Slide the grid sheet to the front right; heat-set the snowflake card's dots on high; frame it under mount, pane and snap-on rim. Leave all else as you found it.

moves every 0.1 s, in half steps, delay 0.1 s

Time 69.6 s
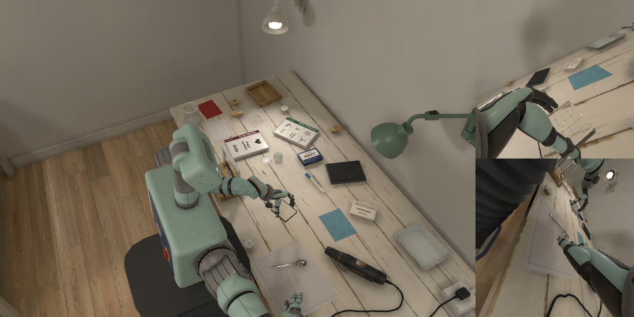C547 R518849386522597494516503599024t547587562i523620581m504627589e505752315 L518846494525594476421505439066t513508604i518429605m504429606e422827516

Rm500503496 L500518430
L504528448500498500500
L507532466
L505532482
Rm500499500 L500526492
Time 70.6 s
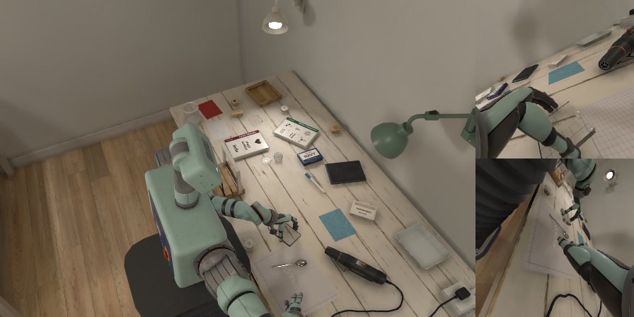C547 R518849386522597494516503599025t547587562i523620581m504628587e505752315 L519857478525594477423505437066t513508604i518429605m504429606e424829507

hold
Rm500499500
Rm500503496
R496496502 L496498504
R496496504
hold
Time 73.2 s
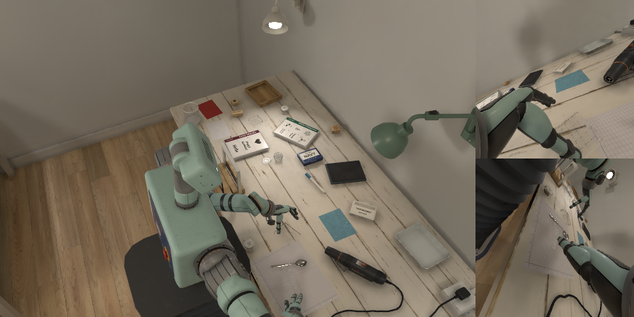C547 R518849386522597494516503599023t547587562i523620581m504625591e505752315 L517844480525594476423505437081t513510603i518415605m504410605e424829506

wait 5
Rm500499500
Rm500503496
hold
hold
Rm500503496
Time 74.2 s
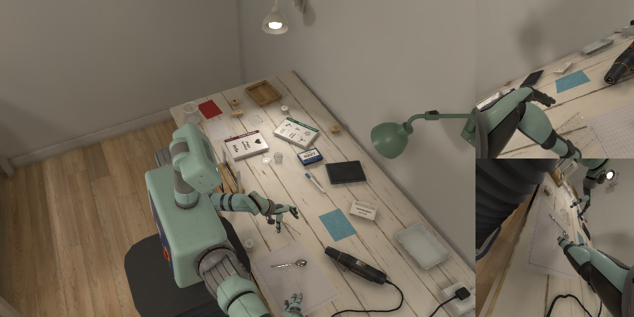C547 R518849387522597494516503599024t547587562i523620581m504626589e505752315 L518844480525594476423505437081t513510603i518414605m504410605e424829506

hold
Rm500499500
Rm500503497
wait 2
Rm500500499
Rm500500499
hold
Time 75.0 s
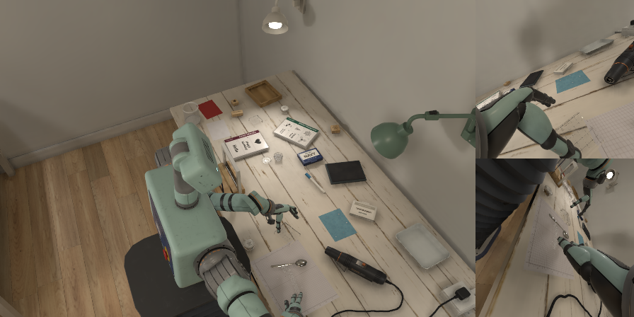C547 R518849387522597494516503599024t547587562i523620581m504627588e505752315 L518844480525594477423505437081t513510603i518414605m504410605e424829506

Rt501500500i500500501m500504496
Rt512490505i499495506m500502497
Rt519468521i497486514m500490508
Rt507443534i496479517m500477515
Rt475426537i496479515m500467515
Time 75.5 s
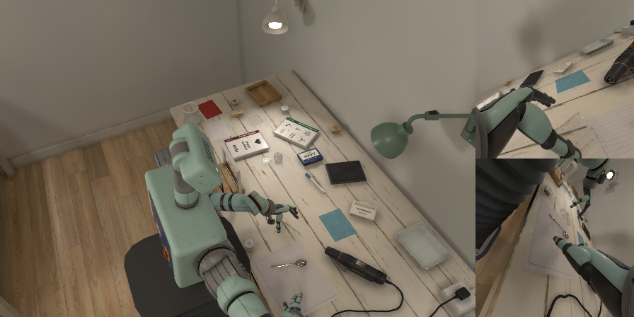C547 R518849387522597494516503599034t562570574i521612591m504622593e505752315 L518844480525594476423505437081t513510603i518414605m504410605e424829506

Rt450431523i498481511m500475510
Rt457456508m500484504
Rt475477498
Rt490491498
Rt496497499i500499500m500498500 Lt500498501i500499500m500503500
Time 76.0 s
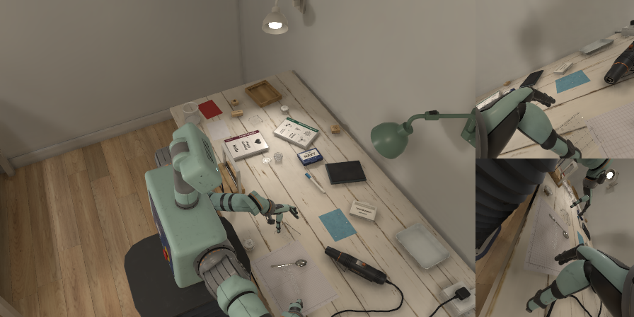C547 R518849387522597494516503599081t516492604i518588605m504590606e505752315 L518844480525594476423505437081t513510603i518413605m504410605e424829506

R514492508498502500500 L500488506498506500500t500499500i500498499m500501500
R533484519498508502500t499501500i500499500 L504476514496514500500t500498501i500501500m500503500
R557478532498514502500t499502501 L509464524492522500500i500501500
R577474543496518502500t500512503i500496501m500497500e545500532 L515452531490528500500t500497501i500502501
R584470551496520504500t500505501i500502499 L515448533488532500500m500502500
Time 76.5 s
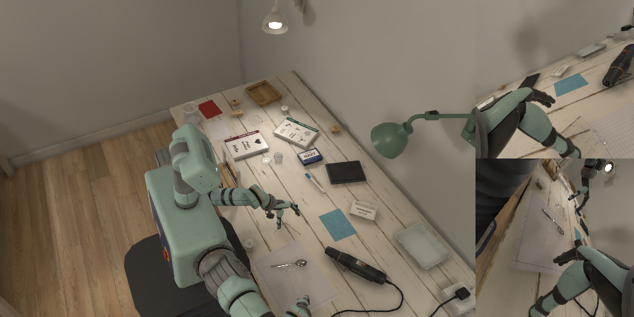C547 R528846391519598491523505597081t513492604i518582606m504588606e512752320 L519838484522593469415503447081t513508604i518414605m504413605e427827514

R584468551498520504500t500503500i500501499m500496500 L513448532488534500500i500502500
R580468553502520506500m500496500 L507452528488534500500t500498500i500501500
R578470555506518508500i500503498 L499460522488534502500t500494501i500503500m500502500
R576472557510516512500i500503499m500498500 L490472514488532502500t499497500m500504500
R574472561512516514500 L480482507486532500500m500502500
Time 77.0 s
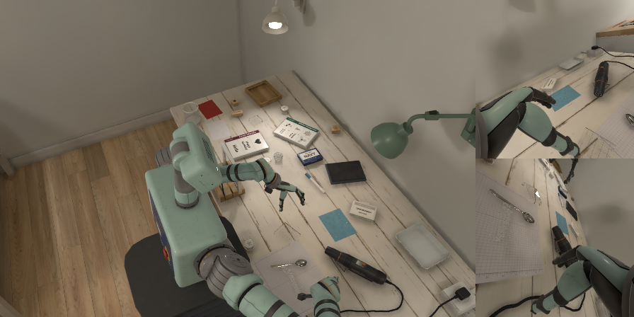C547 R551838406510599489540506591071t513497605i517579607m504583606e524752332 L521826490509589455403498477074t513503605i518417606m504416605e432818531

R572472562516514513500t500503501i500506499 L468494499486534500500t500502499i500499499
R568474560520512513500t500500499i500508498 L458506493488534500500t500499500i500501500m500501500
R564476560524510515500t500499500i500503499 L447516484488532502500t500494501i500504501m500503501
R564476562528510515500i500500499 L437528476486532502500t500499500i500501500m500501500e456506499
R562476564530508515500t500499500 L429538470486534502500m500501500e448512488
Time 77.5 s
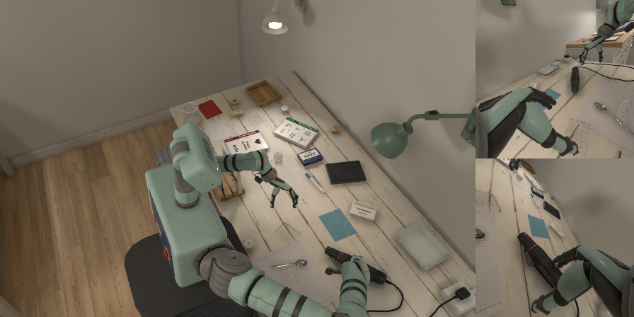C547 R571832424494600506550497587073t513497605i517583606m504582606e534753345 L510827488493583444400497508068t513500605i518420606m504419605e422816535

R560476564532506515500t500508501i500499501m500498500 L421544463488534502500e444512486
R554484560532506513500t500500499i500504500m499500500 L417548461488532502500e445510484
R548496554530504513500t500498500i500500499 L417548461488532502500e449508482
R535514539522504509500 L431538468490528500500
R517536521514504504500t500499500 L451528476494520502500
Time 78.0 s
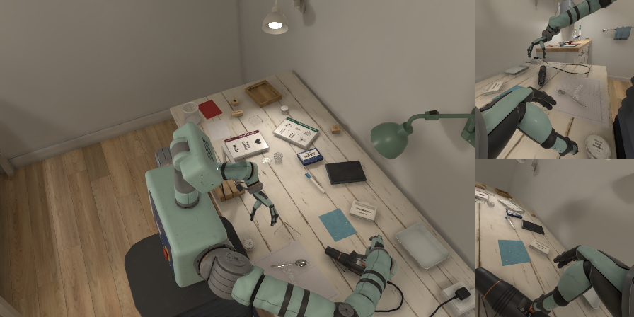C547 R586829442481592533555482581073t513497605i517583606m503582606e537770357 L489839478475576440407500538070t513502605i518419605m504419605e407818531

R504542508 L470518485496512502500
R498536500
R498520498m501500500
R498506498
hold
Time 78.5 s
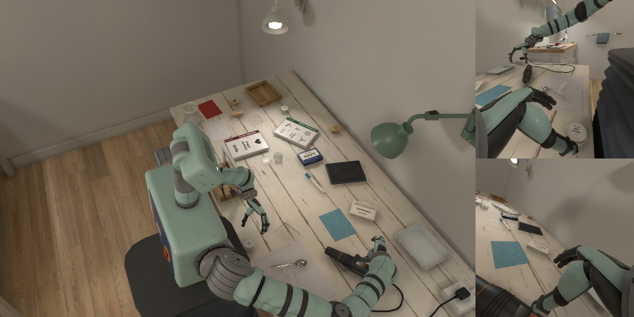C547 R588837444481591537557479580072t513497605i517582605m503582606e536778360 L484843476470574440410500545070t513502605i518419605m504419605e406818530

R496498500
hold
hold
hold
hold
L496498494508500498500t500499500i500501500m500501500
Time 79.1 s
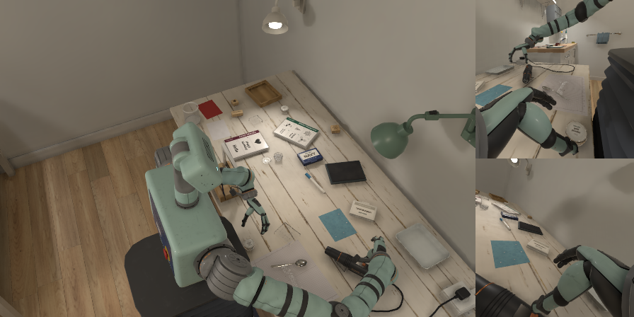C547 R588837444481591537557479580072t513497605i517582605m504582606e536778360 L484843476470574440410500545070t513502605i518419605m504419605e406818530

L494500488516502497500t500498500i500503500m500502500
L493502484524502497500t500496501
L491502480530502495500t500498500i500502500m500502500
L491502480532502495500t500497500i500502500
L491506480528502495500t500494500i500504501m500502500e515512484
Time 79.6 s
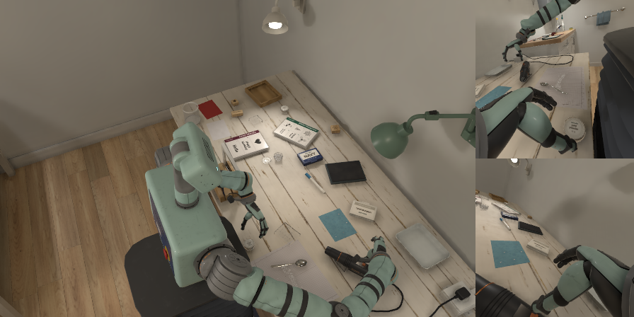C547 R588837443481591537557479580072t513497605i517582605m504582606e536778360 L482844472472587460411493545064t513498605i518422605m504422605e408819530

L491512482524502497500t500501500i500501500m499500500
L492516486520500497500t500498500i500503500m500502500
L492522488512500496500t500502500i500499500m500501500
L490526490506502498500i500499500
L490530492
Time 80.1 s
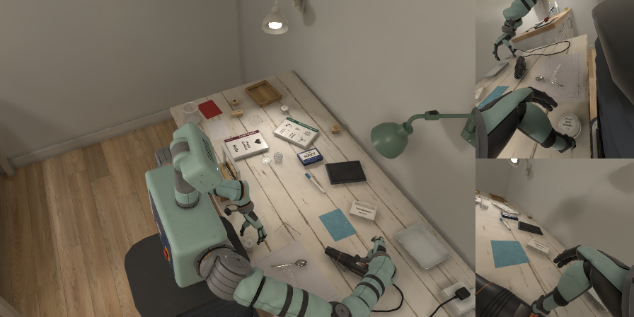C547 R588837443481591537557479580072t513497605i517582605m504582606e536778360 L480851468474593474411488545061t513497605i518424606m504423605e408822525

L492532494502500500500
L494526496
L494518496
L496508498
hold
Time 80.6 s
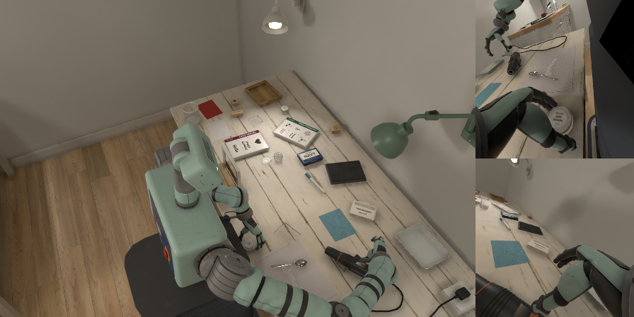C547 R588837443481591537557479580072t513497605i517582605m504582606e536778360 L479857467474593475411488545061t513497605i518424606m504424605e405823522

hold
Li500502500m500503500
Lt500497500i500504500m500505500
Li500504500
Li500504500m500505500
Lt500497500i500504500m500505500
Li500504500m500505500
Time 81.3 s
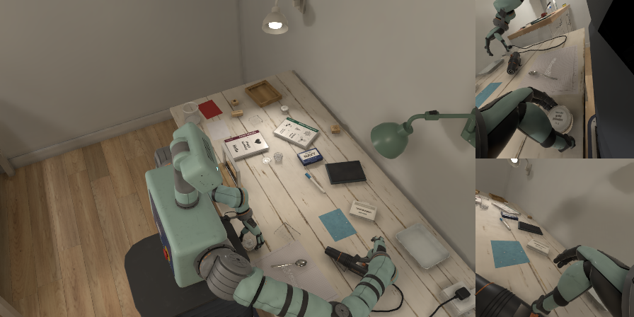C547 R588837443481591537557479580072t513497605i517582605m504582606e536778360 L479857467474593475411488545052t513495605i517429605m504430605e405823522

Li500505500m500505500
Lt500497500i500505500m500505500
Li500505500m500505500
Lt500497500i500505500m499505500
Lt500497500i500505500m499505500
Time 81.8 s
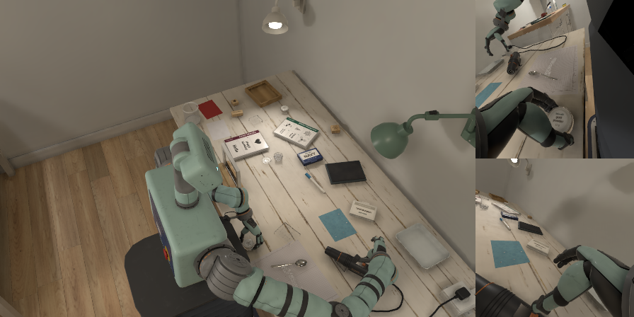C547 R588837443481591537557479580072t513497605i517582605m504582606e536778360 L479857467474593475411487545042t513492605i517436606m504438605e405823522

Lt500502500i501500500m500505500
Lt500498500i500502500m500500499
Lt500493499i500504499m500500499
Lt501488499i500507499m500501499
Lt500490499
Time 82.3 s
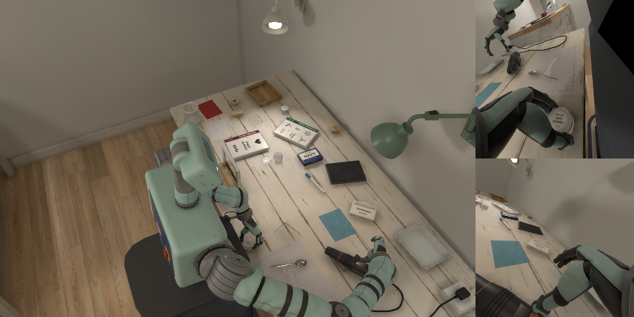C547 R588837443481591537557479580072t513497605i517582605m504582606e536778360 L479857467474593475411488545040t513491605i518438605m503439605e405823522

L498496500t500490499i500508498m500505499
L498490500
L498486500t501490499i499507499
L498490500
hold
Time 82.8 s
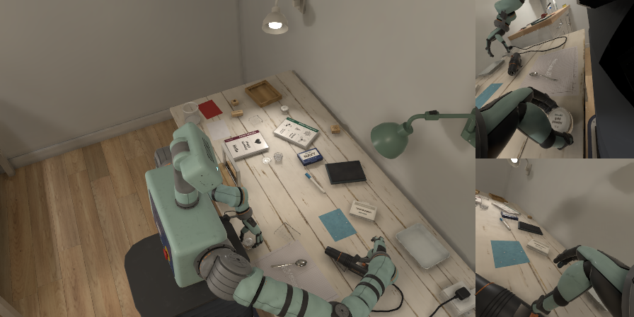C547 R588837443481591537557479580072t513497605i517582605m504582606e536778360 L479856467474593475411487545039t513491604i518439605m503440605e406823523

hold
L500496502500506500500
L500494504500514500500
L500494508498522500500e523492521
L500494510498528500500e529490523
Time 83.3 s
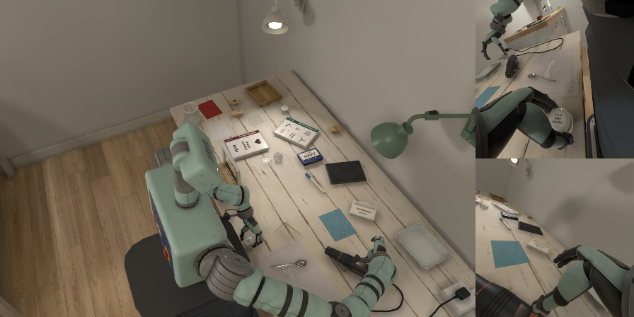C547 R588837443481591537557479580072t513497605i517582605m504582606e536778360 L479855468472593477416488554039t513491604i517439605m503440605e409822526

L500494508500530500500
L500494508500532500500
L500494510500532500500
L500496510500530500500
L498496510500530500500
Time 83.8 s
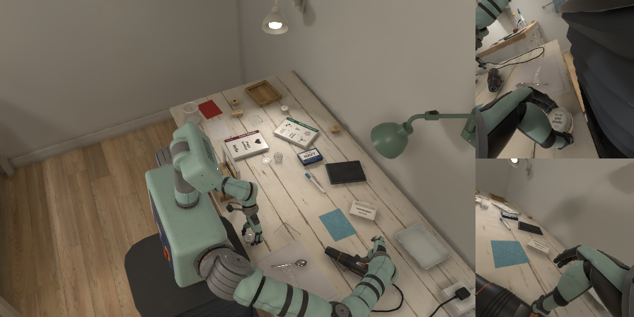C547 R588837443481591537557479580072t513497605i517582605m504582606e536778360 L479854471467593487436488576039t513491604i517439605m503440605e418818533

L498496508500530500500
L500496508500530500500
L500496508500530500500e532492507
L498498508500530500500e530494505
L498498508500530500500e532490507
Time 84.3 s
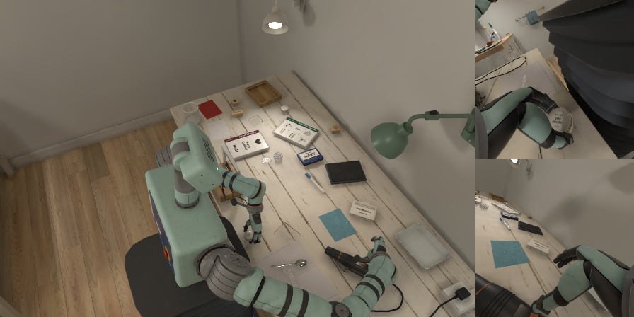C547 R588837443481591537557479580072t513497605i517582605m504582606e536778359 L479854473464593497461488591039t513491604i517439605m503440605e427815536

L498496508500530500500e532490505
L498496508500530502500t499490499
L498498508500530502500
L498498510500530500500
L498498508500530500500
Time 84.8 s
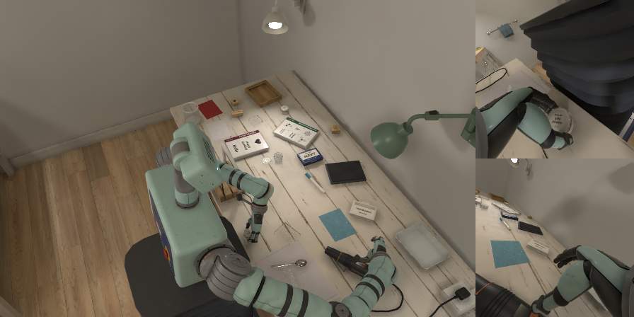C547 R588837443481591537557479580072t513497605i517582605m504582606e536778360 L479854476464593507489488599039t512491604i517439605m503440605e435812537

L498496508500530500500
L498496508500532500500
L498498508500532500500
L498498508500530500500
L498496508500530500500e522494495
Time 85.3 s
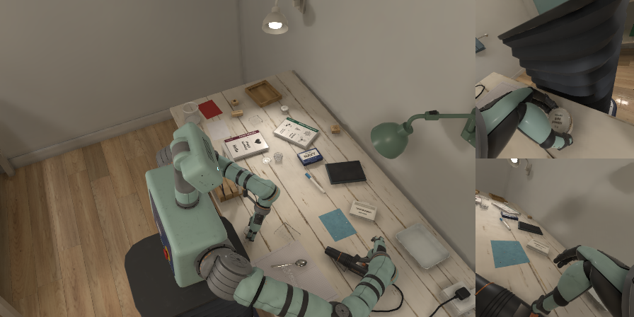C547 R588837443481591537557479580072t513497605i517582605m504582606e536778359 L479854479468593517518488598039t511491604i517439605m503440605e443809538

L496496508500530500500
L496498508500530500500t502489500
L498498508500530500500
L498496506500530500500
L496498504502530500500
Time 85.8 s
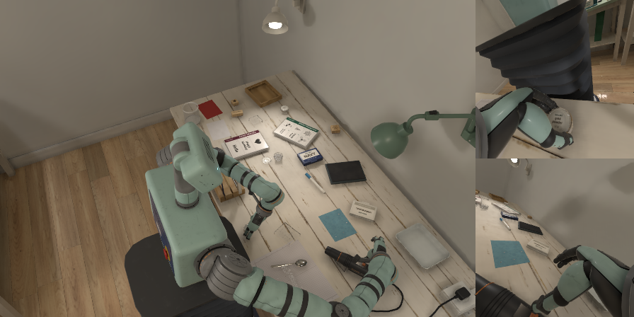C547 R588837443481591537557479580072t513497605i517582605m504582606e536778360 L479854481474593525546489588039t513491605i517439605m503440605e449807537

L498498504502530498500
L498496504500530500500
L496496504500530500500
L496498504500530500500
L496498502500530500500t500490499e516498489
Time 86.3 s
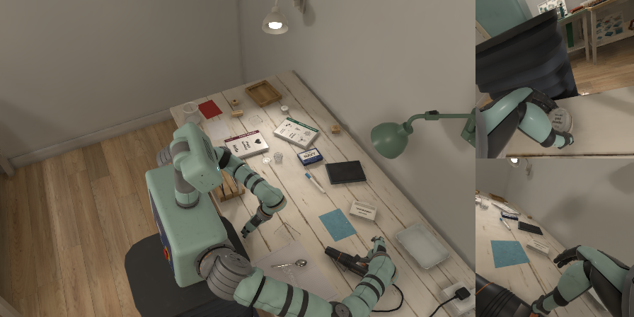C547 R588837443481591537557479580072t513497605i517582605m504582606e536778359 L479854483483593532570488571039t513491605i517439605m503440605e455804535

L496496500500530500500
L496496500500530500500
L496498502500530500500
L496498502500530500500
L496498500500530500500
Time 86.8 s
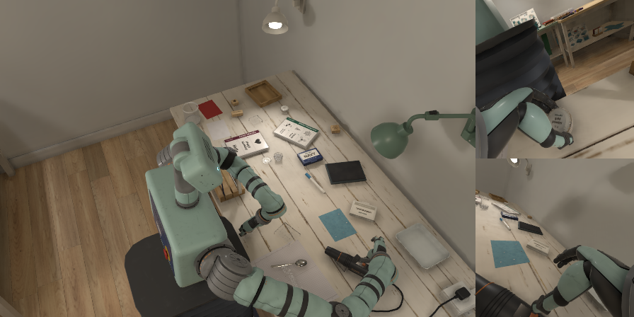C547 R588837443481591537557479580072t513497605i517582605m504582606e536778360 L478854483493593535587488548038t513491605i517439605m503440605e460803533

L498498500500530500500
L496498500500530500500
L496498500500530500500
L496498500500530500500e520488493
L496500500500530500500
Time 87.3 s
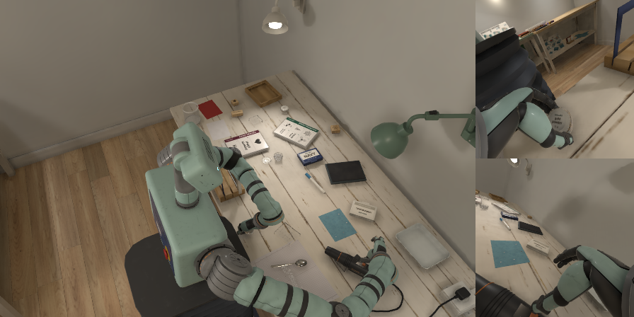C547 R588837443481591537557479580072t513497605i517582605m504582606e536778359 L478854483504593536597489520039t513491605i517439605m503440605e465801530

L496502500500534498500e524484493
L496502502500536498500
L496504502500528500500
L496504500500518502500
L496504500
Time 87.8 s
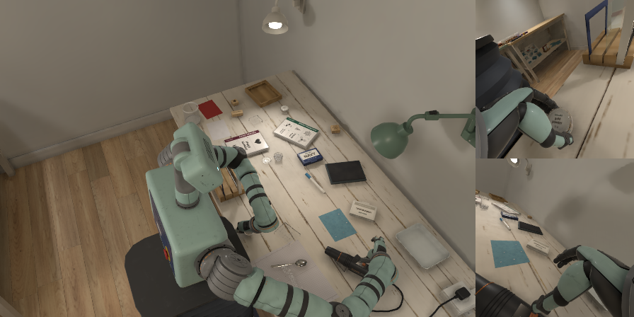C547 R588837443481591537557479580072t513497605i517582605m504582606e536778359 L478856483513593533599488493039t513491605i517439605m503440605e469799528

L498504500500502500500
L498502500
Lt499489499i500506499
L498498502
hold
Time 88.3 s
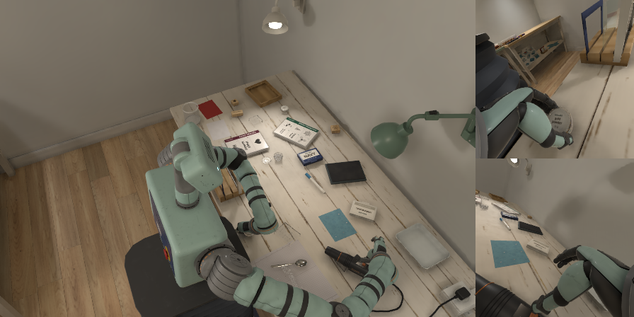C547 R588837443481591537557479580072t513497605i517582605m504582606e536778359 L478857483513593533599489492038t512491605i518439605m503440605e469799528

Lt500490499m501504500
Lt500495500i500503500m500502500
Lt501500500i500499500m500500499
Lt500501500m500499499
L498498500t500501500i500499500m500498500
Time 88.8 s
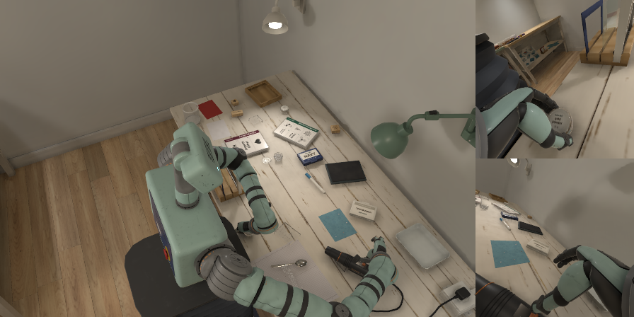C547 R588837443481591537557479580072t513497605i517582605m504582606e536778359 L478857483514593533599489492041t512492605i518438606m503439605e469799528

Lt500502500i500498500m500498500
Lt500503500i500497500m500497500
Lt501508500i500488500m500488500
Li500487500m500487501
Lt501503500
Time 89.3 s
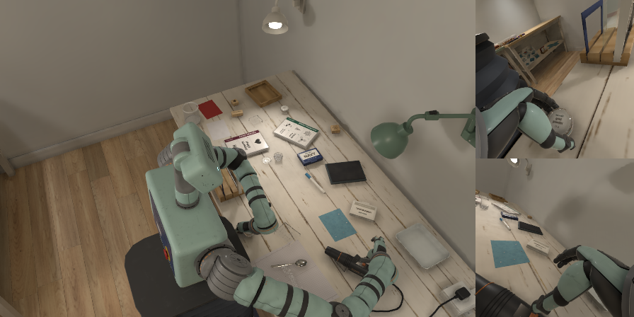C547 R588837443481591537557479580072t513497605i517582605m504582606e536778359 L478857483514593533599489492059t512499605i518427606m503428605e469799528

Lt501499500m500495500
L496480498
L494452494
L494436492
L494432490
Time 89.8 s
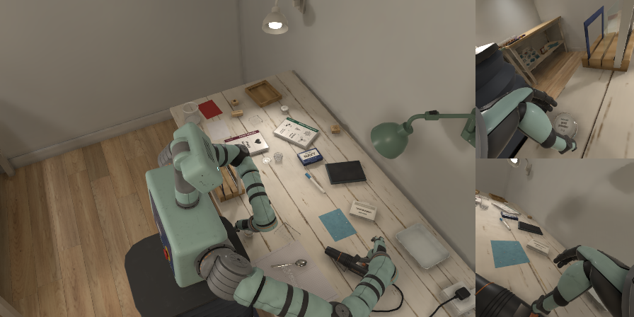C547 R588837443481591537557479580072t513497605i517582605m504582606e536778359 L478848481514593533599488492062t513498605i518423606m503423605e473792529

L494450494
L496478498
hold
L498498502
hold
hold
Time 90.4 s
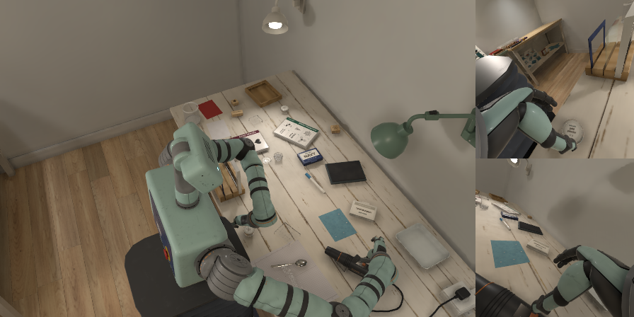C547 R588837443481591537557479580072t513497605i517582605m504582606e536778359 L477842480514593533599488492062t513498605i518423606m503423605e477787529

L498498500500498498500
L502498502500492496500
L506498504500484494500
L510498506500476490500e486508514
L512498506502468488500e481510515
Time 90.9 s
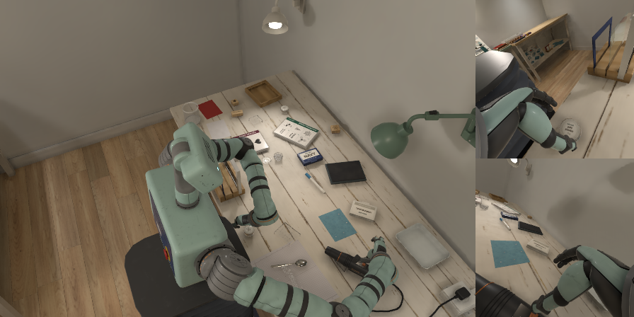C547 R588837443481591537557479580072t513497605i517582605m504582606e536778359 L479842481514593535599484504062t513498605i518423606m503423605e475788531

L512498506502466486500
L512498506500466486500
L512498506500466486500
L512498508502468486500
L512498508502468486500
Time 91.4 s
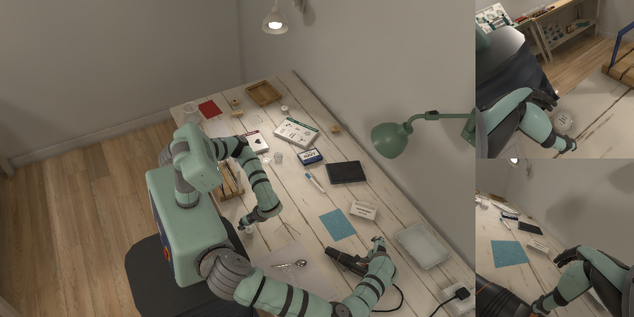C547 R588837443481591537557479580072t513497605i517582605m504582606e536778359 L483842483513590542589471534062t513498605i518423606m503423605e471789536

L514498506500466486500
L514498506500466486500
L514498508502466486500e482510511
L512498506502466486500
L512498506500466486500
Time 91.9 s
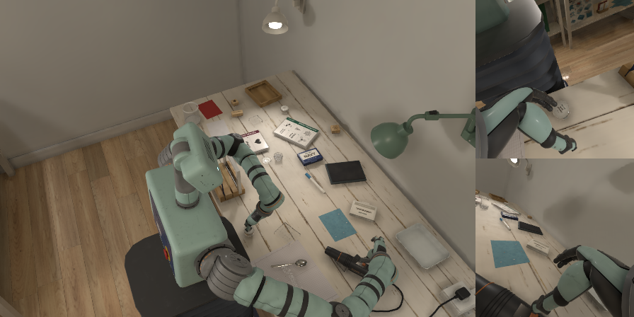C547 R588837443481591537557479580072t513497605i517582605m504582606e536778359 L487842485510588547569460560062t513498605i518423606m503423605e466790539

L514498508500466486500
L514498510500466486500
L514496510500466486500
L512496510500466486500
L514496512500466486500e478508511
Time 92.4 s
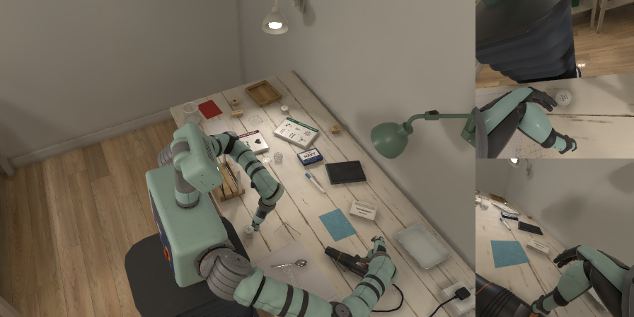C547 R588837443481591537557479580072t513497605i517582605m504582606e536778359 L491842488504586550539452579062t513498605i518423606m503423605e461791543

L514496514500466486500
L514494514498466486500
L513494516498466486500
L511494516500466488500
L513494518500468488500
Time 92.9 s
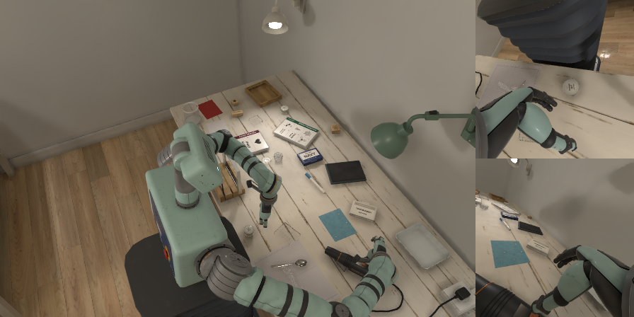C547 R588837443481591537557479580072t513497605i517582605m504582606e536778359 L495841492498586550505450586062t513498605i518423606m503423605e455791547

L513494518498468486500
L513492518498466486500
L513492520498466486500e474508509
L513492522496468486500
L511492524496468486500
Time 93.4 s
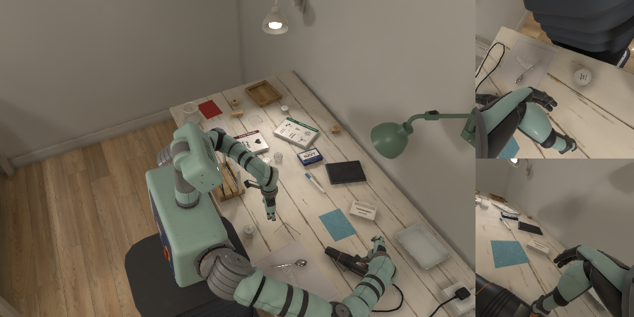C547 R588837443481591537557479580072t513497605i517582605m504582606e536778359 L500840498493588547471453584062t513498605i518423606m503423605e448792550

L511492524498468486500
L513490524498468486500
L513490526496466486500
L513490528496466486500
L511490528496468486500
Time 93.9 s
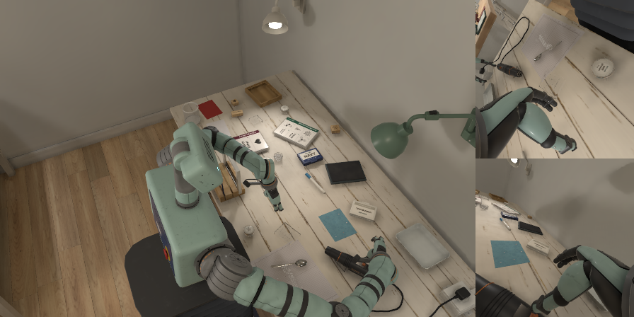C547 R588837443481591537557479580072t513497605i517582605m504582606e536778359 L504838505490590542440461570062t513498605i518423606m503423605e442792553

L511490528494468486500
L511490530494468486500
L513488530496468486500
L513488530496468486500
L511488532496468486500
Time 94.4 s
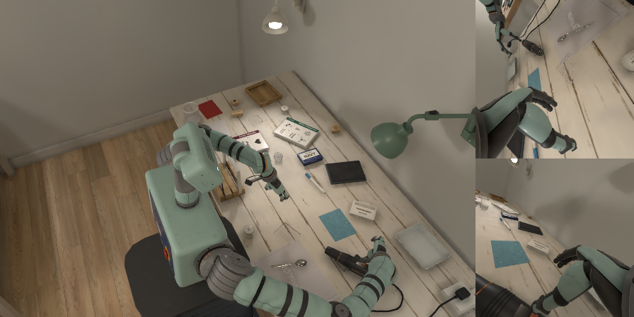C547 R588837444481591537557479580072t513497605i517582605m504582606e536778359 L508836513491593534417474549062t513498605i518423606m503423605e435792555

L511488532496466486500e478510499
L513488530496466486500
L511488530494468486500
L511488532495468484500
L513488532497466484500
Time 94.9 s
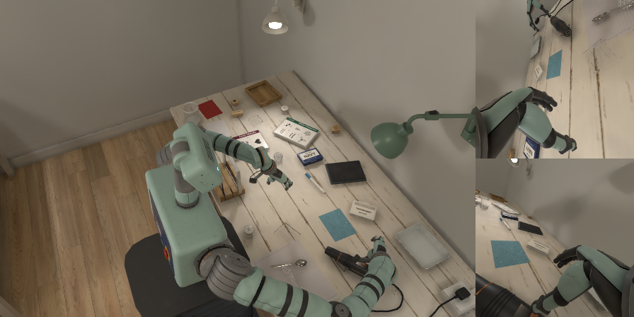C547 R588837444481591537557479580072t513497605i517582605m504582606e536778359 L512833522494596527403488521062t513498605i518423606m503423605e430794555

L511490530496466486500
L511488530496468486500
L509490524498476488500
L505494516498484492500
L502496506498492496500
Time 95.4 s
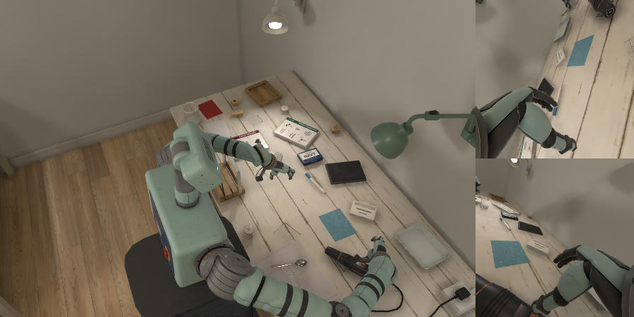C547 R588837444481591537557479580072t513497605i517582605m504582606e536778359 L515832529498597522400499495062t513498605i518423606m503423605e427796554

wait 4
L498496498
hold
hold
hold
R500510496
R500522492502500500500
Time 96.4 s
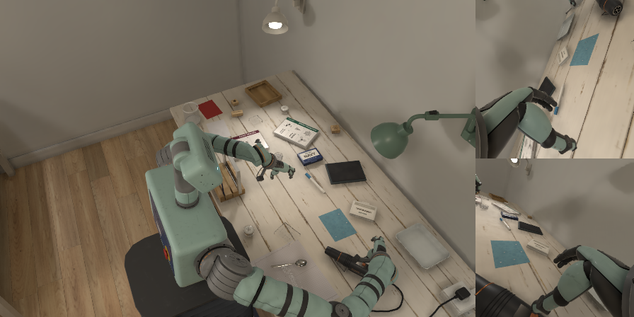C547 R588838443481591537557479580072t513497605i517582605m504582606e535779360 L515831529498598522400500494062t513498605i518423606m503423605e427796554

R498516494
R498504498
hold
hold
hold
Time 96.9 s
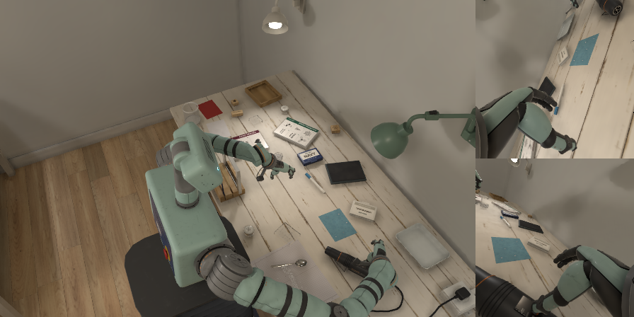C547 R588841442481591538557479579072t513497605i517582605m504582606e535781360 L515831529498598522400500494062t513498605i518423606m503423605e427796554

hold
R498496498
hold
R498496498
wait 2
R498498500
R498506502
R498516502
R498514500
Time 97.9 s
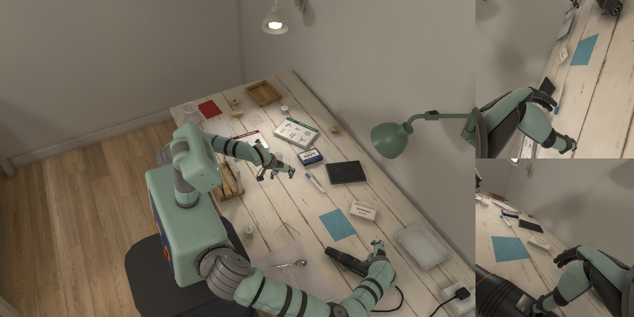C547 R588842443481590538557479579073t514497605i517582605m504582606e534782361 L515831529498598522400500494062t513498605i518423606m503423605e427796554

Rt498500500
R494506504
R492504506t495499500
R490504506t495499500
R486504508t494499500
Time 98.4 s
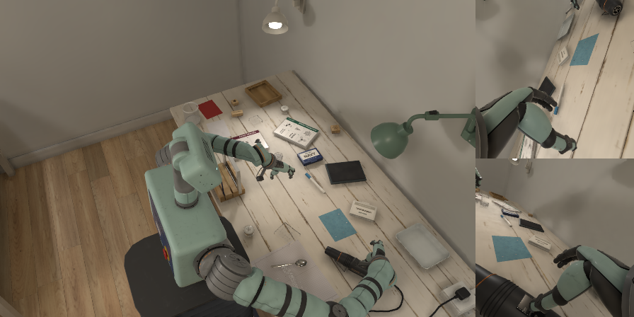C547 R587843443480591537557480580073t516497605i517582605m504582606e535782361 L515831529498598522400500494062t513498605i518423606m503423605e427796554

R484504507t494499499
R484504507t495500499
R488504506t495499499
R492504504
hold
